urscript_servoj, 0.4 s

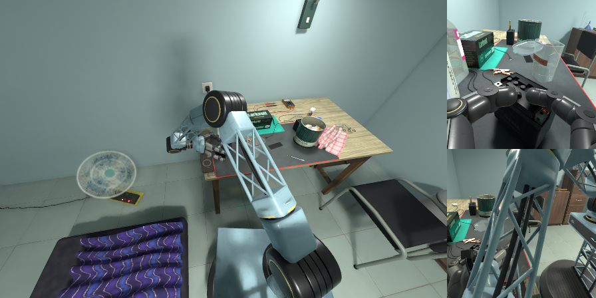R joints -27 59 25 90 -75 114 -117, 666 244 846, 27 -95 -14, -96 -27 3, 10, tips 0 -18 158, 30 124 157, 0 16 160, -30 123 158. Torso joints 349. Base. Head 2 48. Camera 19 206 1498, 67 2 -74, 3 -100 0
servoj([-0.4649, 1.0228, 0.4417, 1.5633, -1.3174, 1.9838, -2.0398])
rq_move(238)
set_thumb([0.000, -0.018, 0.158])
set_index([0.030, 0.124, 0.157])
set_middle([0.000, 0.016, 0.160])
set_ring([-0.030, 0.123, 0.158])
set_torso([0.349])
set_base([0.000, 0.000, 0.0000])
set_head([0.0339, 0.8392])

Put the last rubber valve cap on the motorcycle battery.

servoj([-0.4651, 1.0047, 0.4406, 1.5751, -1.3107, 1.9635, -2.0496])
rq_move(237)
set_thumb([0.000, -0.019, 0.158])
set_ring([-0.030, 0.124, 0.157])
set_base([0.000, 0.000, 0.0002])
set_head([0.0353, 0.8392])
